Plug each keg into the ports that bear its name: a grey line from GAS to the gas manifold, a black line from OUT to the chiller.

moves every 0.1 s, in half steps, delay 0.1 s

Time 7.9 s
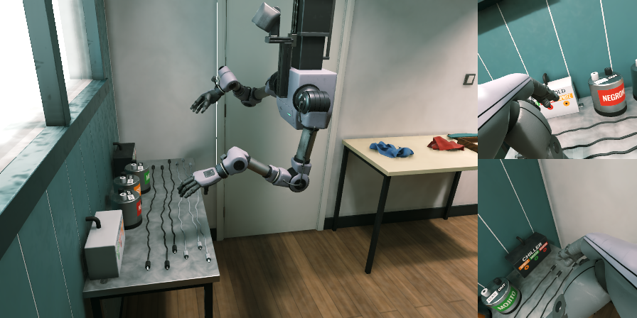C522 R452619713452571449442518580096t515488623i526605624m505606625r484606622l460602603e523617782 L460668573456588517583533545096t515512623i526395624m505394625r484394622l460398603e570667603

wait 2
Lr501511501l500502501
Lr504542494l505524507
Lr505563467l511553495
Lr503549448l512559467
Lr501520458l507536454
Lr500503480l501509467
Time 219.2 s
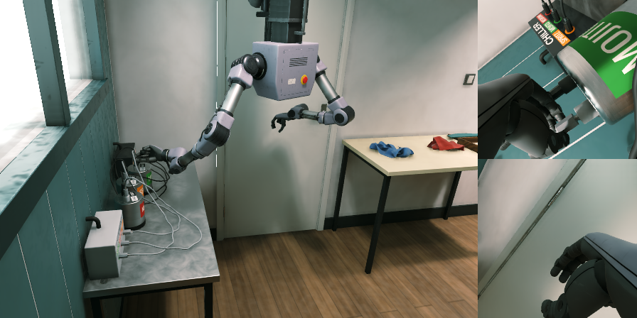C522 R569669795479595524430468564034t515522624i523572625m505571625r489540566l473537560e645620705 L378672661410504456544497410010t515466624i522438625m505443625r488457556l472460550e482621617

L511522493500500496500m500521488
L513526494t507459477i498525490
L514530492500498493500
L514530492
L518534490
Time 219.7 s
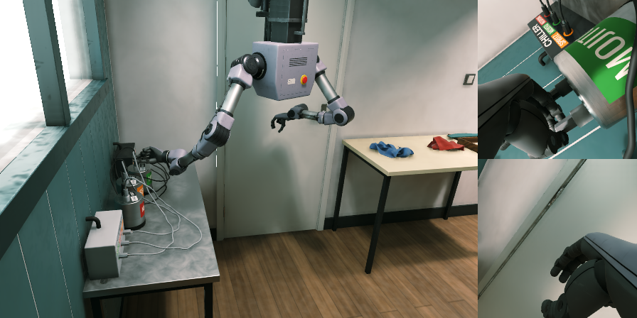C522 R568669795479595524430468564034t515522624i523572625m505571625r489540566l473537560e645620705 L378674661411505456544498410010t513465624i522438626m505443625r488457556l472460550e482622618

L520534491
L518532490
L511522493497500493500t508458477i498526489m500523488
L506512494498500496500
L504510493
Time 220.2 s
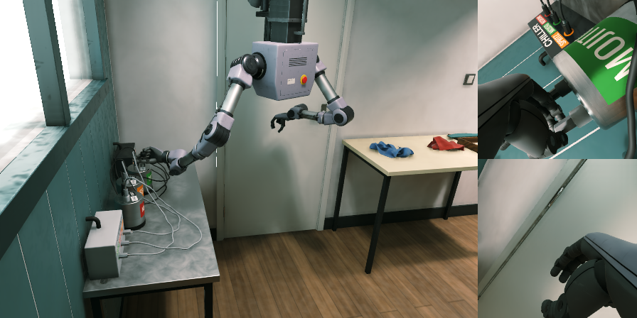C522 R569669795479595524430468564034t515522624i523572625m505571625r489540566l473537560e645621705 L379674661410504456544498410010t513465624i522438626m505443626r488457556l472460550e482622618

hold
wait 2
L502504497498500499500t507461480i498523490m500520488r500500501l500500501
L500500500500500500500t504479491i499511495m500507494r500502504l500501504
Lt502502500i500497499m500493499r500502508l500501504
Lt501510500i501492499m500488500r500500507l501503506
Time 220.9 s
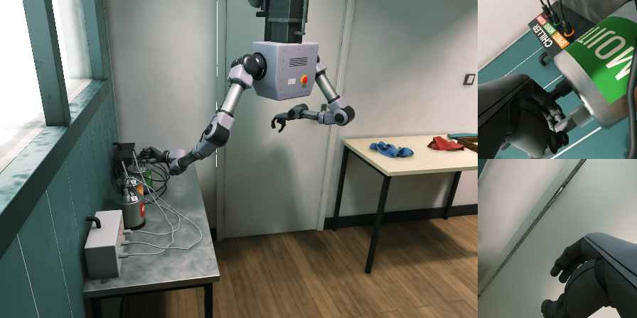C522 R569669795479595524430468564034t515522624i523572625m505571625r489540566l473537560e645621705 L379673661410504456544499410011t514466624i522438626m505442625r488459559l473461553e482622618

Lt501511501i501492500m500487501r500501506l500501506
Lt500510501m500492501
Lt500503500i500499500m500498500
hold
L503498502t500501500i500499500m500499500
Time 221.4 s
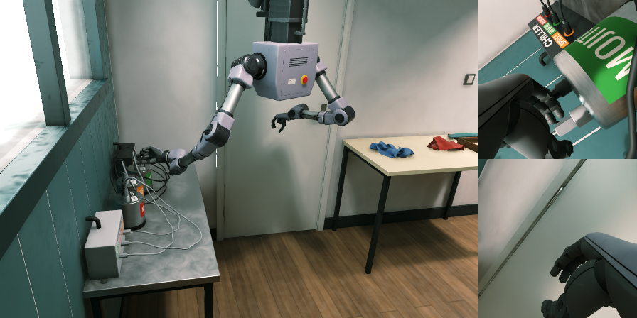C522 R569669795479595524430468564034t515522624i523572625m505571625r489540566l473537560e645620705 L379673661410504456544499410032t515477624i523430625m505430625r489460566l473462560e482622618

L520496510t500504500i500496500m500496500
L541494518
L564492530
L582488539
L592488538
